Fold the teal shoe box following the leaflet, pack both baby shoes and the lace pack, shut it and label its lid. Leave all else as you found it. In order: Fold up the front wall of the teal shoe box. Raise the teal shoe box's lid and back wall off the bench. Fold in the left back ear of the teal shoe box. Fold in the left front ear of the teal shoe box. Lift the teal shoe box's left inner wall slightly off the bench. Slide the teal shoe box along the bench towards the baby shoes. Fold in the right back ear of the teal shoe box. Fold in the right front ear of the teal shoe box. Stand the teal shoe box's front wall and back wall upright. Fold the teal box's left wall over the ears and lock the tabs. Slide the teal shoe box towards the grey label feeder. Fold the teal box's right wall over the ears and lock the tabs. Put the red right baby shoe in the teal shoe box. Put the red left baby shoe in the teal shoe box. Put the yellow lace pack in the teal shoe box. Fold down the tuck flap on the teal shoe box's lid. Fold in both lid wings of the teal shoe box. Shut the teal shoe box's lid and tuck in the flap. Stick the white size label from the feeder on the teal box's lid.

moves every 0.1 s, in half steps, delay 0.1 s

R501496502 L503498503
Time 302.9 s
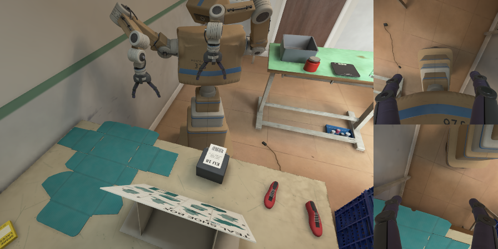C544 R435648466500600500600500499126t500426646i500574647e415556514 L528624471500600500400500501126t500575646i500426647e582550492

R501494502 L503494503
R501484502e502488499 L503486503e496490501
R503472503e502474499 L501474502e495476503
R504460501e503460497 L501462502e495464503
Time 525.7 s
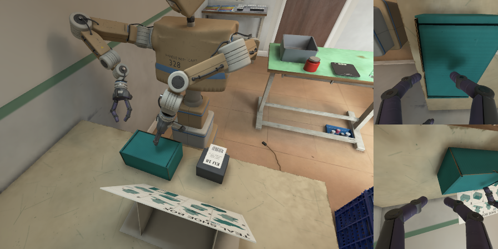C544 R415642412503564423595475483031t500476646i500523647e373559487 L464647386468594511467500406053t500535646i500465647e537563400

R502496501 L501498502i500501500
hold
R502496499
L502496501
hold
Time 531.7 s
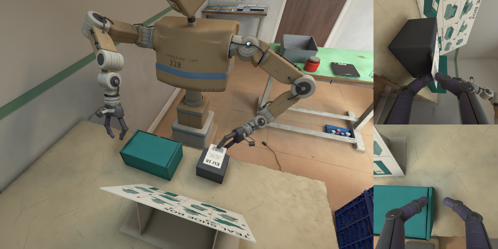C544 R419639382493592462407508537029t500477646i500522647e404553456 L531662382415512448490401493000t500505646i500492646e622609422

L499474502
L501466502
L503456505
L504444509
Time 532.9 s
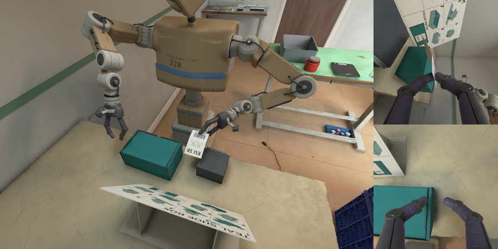C544 R418640382493592462407508537029t500477646i500522647e404553456 L507641386416516448488401490000t500505646i500492646e618606417

L371490514507498498500e376556445
L369492514505498497500e370546454
L371492513505498497500e367532463
L369492514507498496500
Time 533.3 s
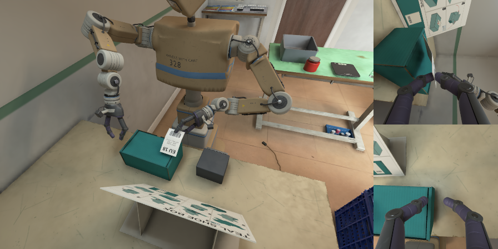C544 R419639382493592462407508537029t500477646i500522647e404552456 L481640388417519448487402485000t500505646i500492646e594618405

L369492514507498496500
L380490513505498497500
L424494509
L469496506
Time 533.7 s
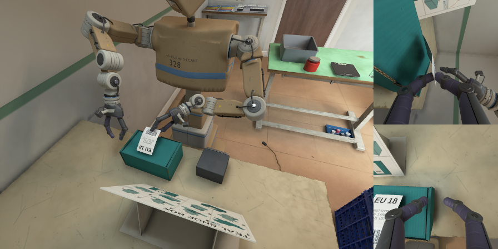C544 R418639382493592462407508537029t500477646i500522647e404552456 L455639390418523448485403481000t500505646i500492646e568622402

hold
hold
L504498501
hold
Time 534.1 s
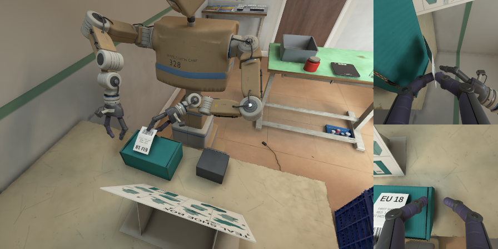C544 R418639382493592462407508537029t500477646i500522647e404552456 L454639391418523448485403481000t500505646i500492646e564622402

L503498503
L503500503
hold
L504498501
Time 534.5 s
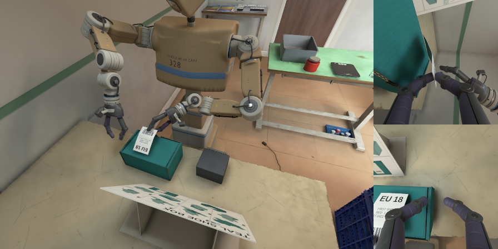C544 R418639382493592462407508537029t500477646i500522647e404552456 L454639391418523448485403481000t500505646i500492646e564622402

hold
hold
R530502498499500502500 L499512504507500498500
R558508494501500504500 L499528504512502495500t500496499i500507497
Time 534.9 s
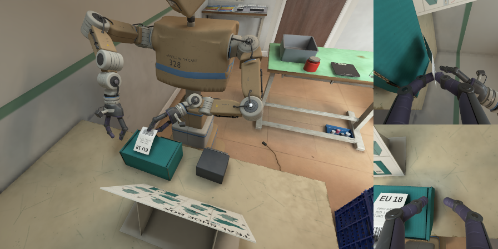C544 R418639382493592462407508537029t500477646i500522647e404552456 L454639390418523448485403481000t500505646i500492646e565622402

R575512493500500506500 L499532502521502492500
R575512493500500506500 L502526501528500489500
R575510493500500506500 L500520500533500487500
R573510492500500508500 L500518500531500486500
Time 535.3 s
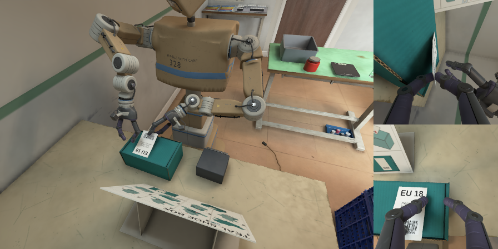C544 R433642380490592463407504537029t500477646i500522647e414554451 L454646390419536453479408466000t500505646i500492646e566621401

R573510492498502508500 L501512498526500489500
R568514495498502506500 L500506500522500490500
R543520502 L500502500515502492500
R518528509 L500500500
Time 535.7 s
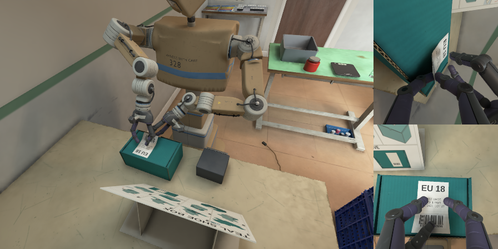C544 R447645378485591462407500538029t500477646i500522647e428557446 L454648390423549460473417451000t500505646i500492646e565619400

R503530511 L499500502503500497500
R502524509
R500516506 L499496502500500500500
R500512506
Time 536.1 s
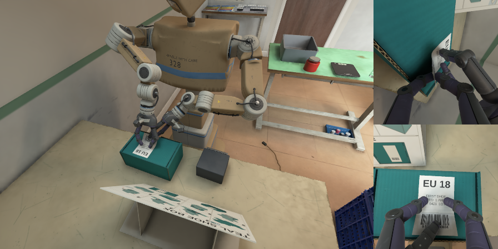C544 R448651379485591462407500538028t500477646i500522647e430561444 L454649389423551462472419449000t500505646i500492647e564618400

R498512506e495520494
Re495522494 Le499494496
R499512504i500499500
hold
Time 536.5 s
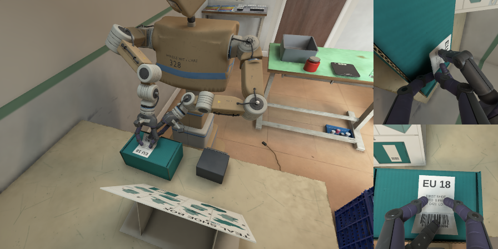C544 R448651380485591462407500538029t500477646i500522646e429562444 L454649389423551462472419449000t500505646i500491647e564618399

R499510504502500501500
Rt500502500i500497500
Rt500505499i500492498
R498512506t500509497i500487496 Lt500498499i500507497
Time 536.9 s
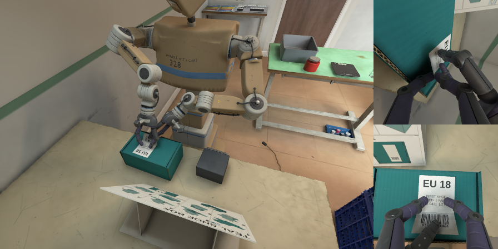C544 R449651379485591462407500538028t500478646i500523646e429562444 L454649389423551462472419449000t500505646i500491647e564617399

R498518506 Lt500499499i500502499
R494522507t500498501i500505502 L499494504t500501500i500499500
Rt500495503 L499492502t500503500i500497500
R491520510t500493504 L498492501t500506500i500495499
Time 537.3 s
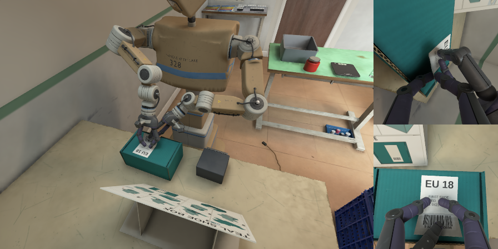C544 R450652379486591461407502538014t500482643i500513643e429563444 L454648389423551462472419449000t500505646i500489647e564617399

Rt500493504i500510503 Lt500511500i500493499
R498498501500500500500t500493504i500511504 L498498501t500511500i500493499
Rt500493504i500512504 Lt500511500i500494499
R499502502t500494503i500509503 Lt500509500i500493500
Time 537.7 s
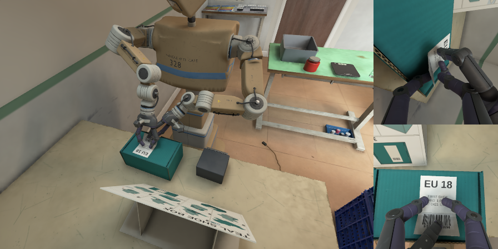C544 R449651379486591461408502538028t500476647i500521646e428563444 L453648389423551462472419449011t500513646i500486646e564617399

Rt500498501 Lt500507500i500492501
hold
Rt500501500 Li500491502
R495518509499498504500t500502499i500503500 L501496502i500490502
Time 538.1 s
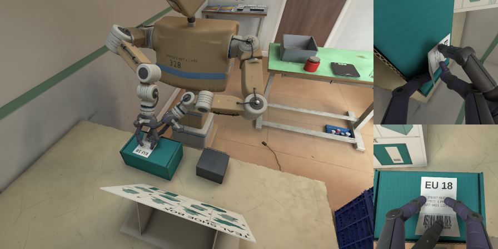C544 R449651379486591462408502538034t500473648i500524647e429562444 L454648389423551462472419449014t500517645i500486645e564617399

R494532513500496506500t500502498i500502500 L499492502t500504501
R494536515t500503498i500501500 L499490502i500490502
Li500489502
Rt500505499i500501501 L501490504
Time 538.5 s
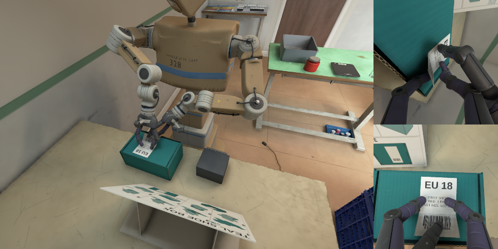C544 R449651379485591461408501538034t500473647i500524646e429563444 L454648390423551462472419449014t500515645i500484646e564617399

Rt500506499 L502490509
Rt500507499i500500502 L506490516t500506501i500490502
Rt500507499i500499502 L508490523i500490502
Rt500507499 L509488532
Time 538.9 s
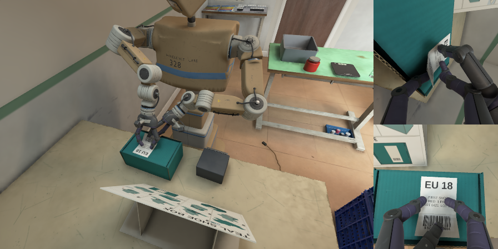C544 R449651379485591461407501538032t500475646i500524646e429563444 L454648390423551461472419449016t500515646i500482647e564617399

Ri500499502 L513488535
Rt500505500 L513490541t500506502
R489532501 L514490546i500496499
Ri500500503 L517490551t500503501i500498498
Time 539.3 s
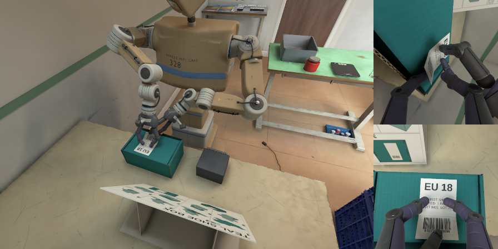C544 R450651380485591462407500537023t500481644i500521645e429562444 L456647395423551460472418449025t500519647i500477649e564618399

Rt500499502 L515492548t500499500i500500497
Rt500498502i500504504 L508496523t500496499i500505499
Rt500497502 Lt500495499i500508499
Rt500496503i500505505
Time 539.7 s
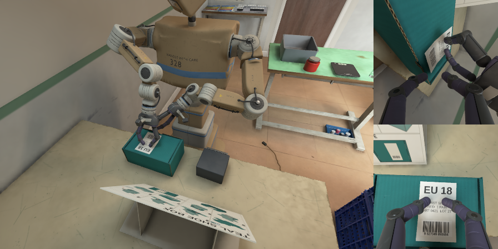C544 R449651381485591461407500537020t500482644i500519645e429563444 L459646402423551461472419449024t500519647i500478647e565619400

Rt500495503i500506505 Li500505499
Rt500494503i500507505 Li500503500
Rt500494503i500508505
Rt500493504i500509505
Ri500510505 L495502496
Rt500492504i500511505 L493502496
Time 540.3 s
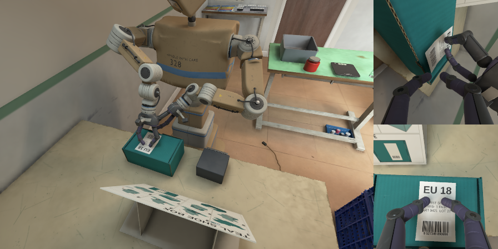C544 R449651381484591461407500537020t500481645i500518646e429563444 L459646402423551462472419449014t500516646i500485647e565619400

Rt500491503i500512504 L495502496
Rt500490503i500513504
Rt500489503i500514504
Rt500488503 L501500498
R492522498t500487504i500515505 L535492494
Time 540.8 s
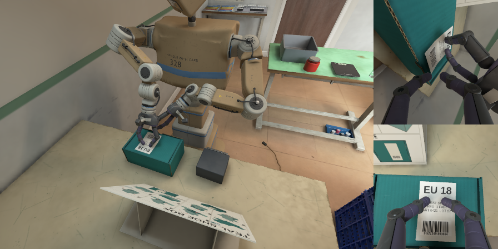C544 R449651381485591460407500537020t500481645i500518646e429563444 L458646402423551462472419449014t500516646i500485647e564619400

R492508498502498501500t500487504i500516505 L584480485498498501500
R494498492t500486504i500518505 L620470481496498501500
R495494488 L628468483496500501500
R493496488t500493501i500513502 L627468472496500501500
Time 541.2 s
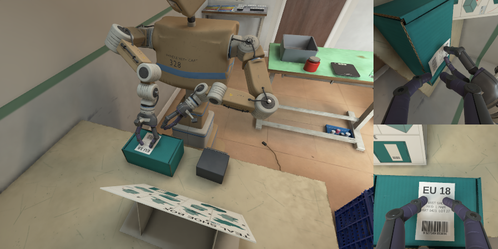C544 R449651380485591461407500536033t500474648i500523648e428562444 L472643399423550460473418450014t500516646i500485647e578617399

R491500487t500498500i500506500 L619474456
R492506491t500507498i500502499 L614476437
R494514498t500509498i500498499 L609478427
R496518501t500509498i500498499 L576482445
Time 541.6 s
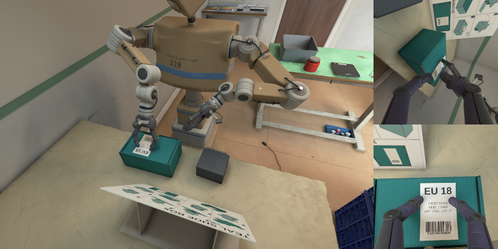C544 R447651377484591461407499536048t500469648i500533649e430563444 L497638390423549459473417451014t500516646i500485647e607607407

R496520501t500512496i500483495 L533490474
R495522503t500522492i500465488
Rt500531487i500453479
Rt500529487i500463481
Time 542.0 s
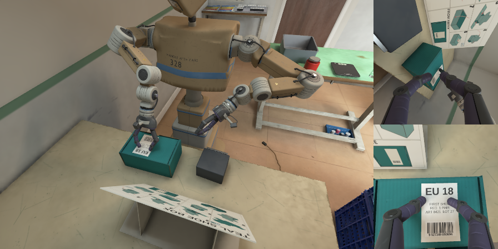C544 R448651376485591460407501536031t500475646i500523645e429564444 L507636382423549460473417451014t500516646i500485647e617601413

Rt500488505i500516507
Rt500481508
Rt500480509
R499510504t500480508i500515506
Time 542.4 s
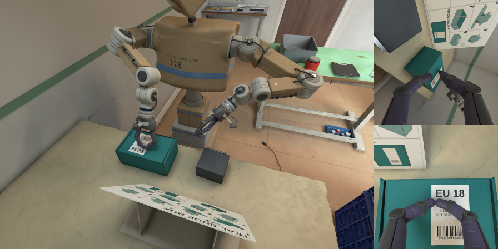C544 R447652376485591460407500536003t500489640i500509641e429564443 L507636382423549459473417451014t500516646i500485647e617601413

Rt500479507i500515505
Rt500478507i500515506
Rt500477506i500516505 L501498502
Rt500476506i500516505
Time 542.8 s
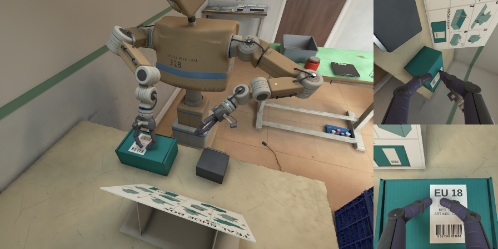C544 R447652377485591460407500536015t500485644i500516644e429564444 L507636382423549459473417451014t500516646i500485647e617601413

Rt500476505i500516504
Rt500476505i500517505
Rt500476505i500518505
R493516502504496501500i500516504
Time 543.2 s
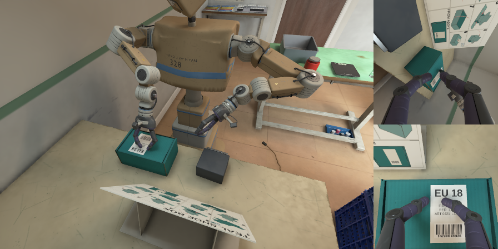C544 R447651377485590460407500536025t500478645i500520645e429564444 L507636383423549459473417451014t500516646i500485647e618601414

R469508499504490501500i500516504
R453498503502488501500t500483503
R466490517t500490501
R494484542t500502499i500507501
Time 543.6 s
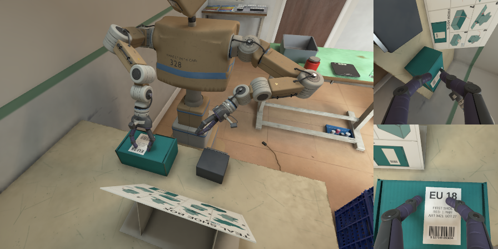C544 R443650376487591460405500531050t500461649i500528648e424562445 L507636382423549459473417451014t500516646i500485647e618601413

R516484567t500514498i500502500
R525492580t500516497i500491498
R519506570t500514498i500489498
R514516552i500489497
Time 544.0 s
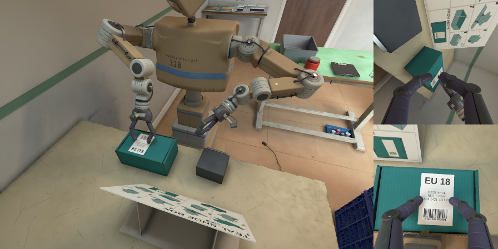C544 R444649387487591460405500531046t500470648i500533649e419557448 L507636382423549459473417451014t500516646i500485647e618601414

R506524529502500501500i500494498
R502526513i500497499
R500522506
R498524506t500499500
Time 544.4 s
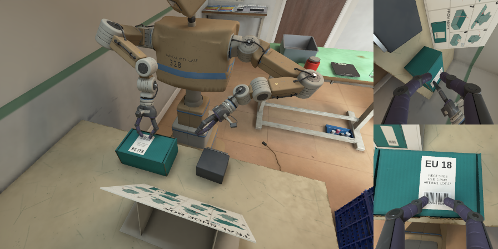C544 R446652394487590460405500531028t500478646i500523646e419558447 L507636382423549459473417451014t500516646i500485647e618601414

hold
Ri500498501
Rt500499501
Ri500498502
Rt500499502i500497502
hold
R498522506
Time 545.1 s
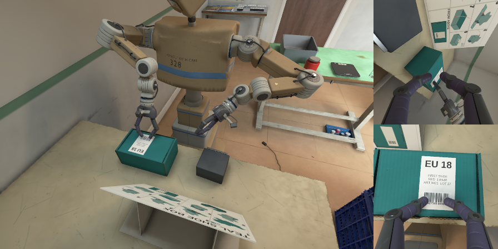C544 R446652394486590459405500531029t500478645i500523646e419558447 L507636382423549459473417451014t500516646i500485647e618601413

R498518508
R498512508
R498504506
R498496499t500500501
R493486481
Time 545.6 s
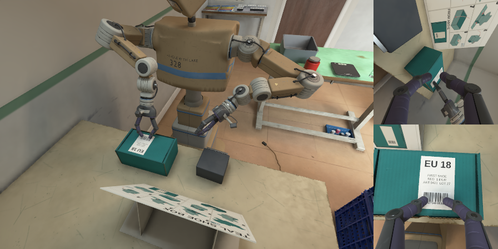C544 R446652394487591460405500531028t500477647i500521647e418558448 L507636382423549459473417451014t500516646i500485647e618601413

R485478458
R479480438t500500499i500501499
R476490431t500501499
R479502438
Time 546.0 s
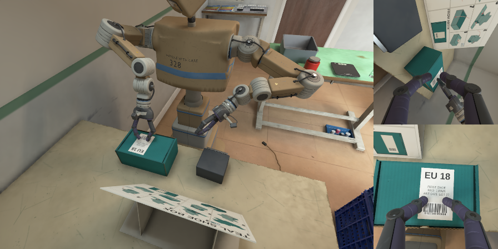C544 R444649386487591461405499531027t500477647i500520647e420558447 L507636382423549459473417451014t500516646i500485647e618601414

R484510454
R490518476i500501500
R494520492
R498518501
